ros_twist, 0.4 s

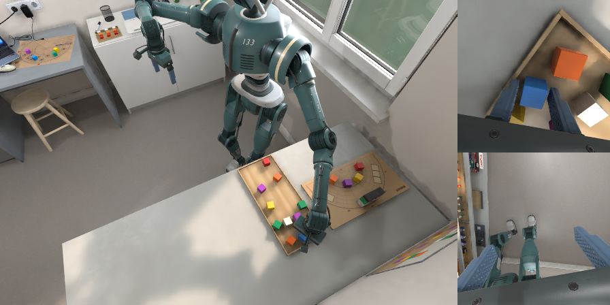R 348 -229 355, 0 0 -100, 0 -100 0, 110. L 389 626 28, -1 0 -100, 6 -100 0, 42. Base. Camera 763 606 1050, -37 -40 -83, -70 72 -3

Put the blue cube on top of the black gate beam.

right_twist: {linear: {x: 0.000, y: 0.000, z: 0.000}, angular: {x: 0.00, y: 0.00, z: 0.00}}
right_gripper: {position: 0.110}
left_twist: {linear: {x: 0.000, y: 0.000, z: 0.000}, angular: {x: 0.00, y: 0.00, z: 0.00}}
left_gripper: {position: 0.021}
cmd_vel: {linear: {x: 0.000, y: 0.000}, angular: {z: 0.000}}
